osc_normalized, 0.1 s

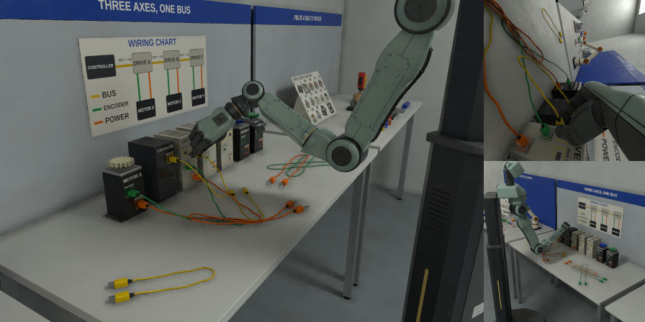R 549 399 147, 59 34 -74, -50 87 0, 2, tips 20 41 148, 21 71 151, 8 54 76, -13 52 67. Base. Camera -560 838 521, 83 -45 -32, -48 -88 0

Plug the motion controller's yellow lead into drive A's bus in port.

[0.001, 0.002, 0.000, 0.000, 0.000, 0.000, 1.00, -0.005, -0.007, 0.000, 0.000, 0.000, 0.000, 0.000, 0.000, 0.000, 0.000, 0.000, 0.000, 0.000, 0.000, 0.000]
